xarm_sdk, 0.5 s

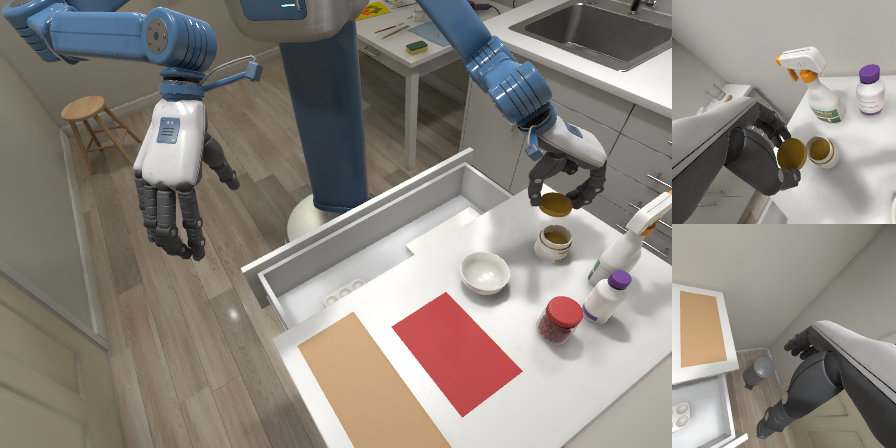R 807 95 470, 0 0 -100, 100 0 0, 136, tips 21 -15 175, 30 148 177, 6 149 178, -18 150 173, -40 147 146. L 520 718 300, 1 0 -100, 18 -98 0, 55, tips 21 -26 177, 34 -104 178, 9 -101 178, -14 -61 79, -31 -59 72. Camera 1196 474 945, -62 -25 -74, -24 96 -12
right.set_servo_cartesian([807.2, 95.0, 470.0, -179.9, 0.1, 90.0])
right.set_gripper_position(850)
right.move_thumb(21.2, -15.5, 175.3)
right.move_index(29.9, 148.4, 177.0)
right.move_middle(5.6, 149.2, 177.9)
right.move_ring(-17.8, 149.7, 172.7)
right.move_little(-39.9, 147.0, 145.9)
left.set_servo_cartesian([519.9, 718.4, 300.4, -179.9, -0.3, 10.4])
left.set_gripper_position(341)
left.move_thumb(21.3, -26.2, 176.6)
left.move_index(33.7, -103.9, 178.1)
left.move_middle(8.8, -100.7, 177.7)
left.move_ring(-14.2, -60.9, 79.2)
left.move_little(-31.0, -58.9, 72.5)

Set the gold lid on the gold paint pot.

right.set_servo_cartesian([806.5, 95.7, 470.5, -179.9, 0.1, 90.0])
left.set_servo_cartesian([526.0, 723.7, 299.2, -179.8, 0.2, 14.8])
left.set_gripper_position(249)
left.move_thumb(24.2, -58.4, 169.4)
left.move_index(31.7, -86.5, 174.6)
left.move_middle(8.0, -87.4, 173.0)
left.move_ring(-14.6, -60.6, 79.4)
left.move_little(-30.2, -58.5, 73.1)
